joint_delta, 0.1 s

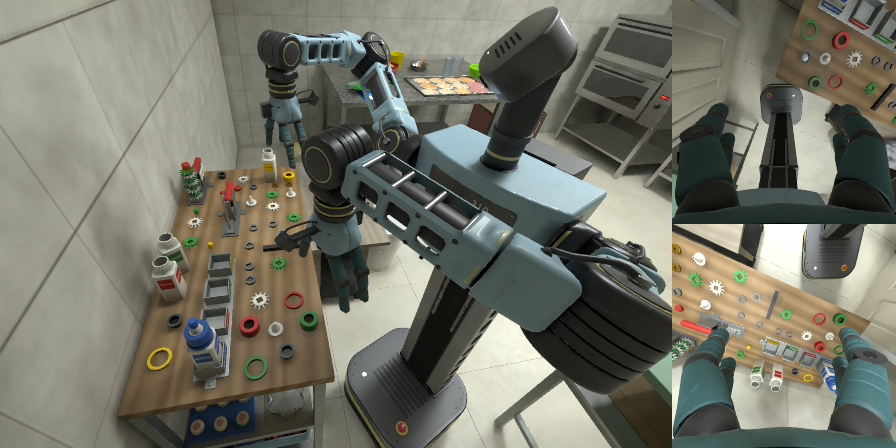R joints 31 126 -8 118 130 -97 -72, 309 -392 1252, 0 0 -100, 0 100 0, 112, tips 19 -66 131, 19 66 131, -19 66 131, -19 -66 131. L joints 116 11 -88 86 -65 98 -13, 411 -26 1221, 0 0 -100, 0 -100 0, 112, tips 19 66 131, 19 -66 131, -19 -66 131, -19 66 131. Torso joints 780. Base. Camera 606 248 1628, -44 -61 -66, -83 55 5

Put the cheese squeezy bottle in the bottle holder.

R506499492498498499495500 L501494500496501501502500 B499494496
